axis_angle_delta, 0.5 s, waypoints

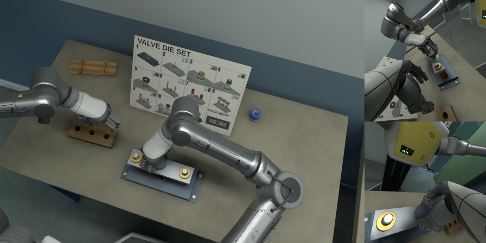R 451 -47 165, 0 -1 -100, -75 67 0, 36, tips 14 24 134, 26 77 135, 7 76 135, -11 47 60. L 505 161 213, 0 0 -100, -11 99 0, 59, tips 12 -13 134, 25 -88 135, 7 -89 136, -11 -43 72. Base. Camera 174 -203 1157, 40 11 -91, 26 -97 -1

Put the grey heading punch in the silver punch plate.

right position: 0.0 0.0 -1.9; gripper: 2.1; thumb: 0.0 2.1 -0.6; index: -0.2 -1.1 -0.3; middle: 0.1 -1.0 -0.4; ring: 0.0 0.0 0.0
left position: 0.0 0.0 0.0; gripper: 6.0; thumb: 0.0 0.0 0.0; index: 0.0 0.0 0.0; middle: 0.0 0.0 0.0; ring: 0.0 0.0 0.0
base: 0.0 0.0 0.0
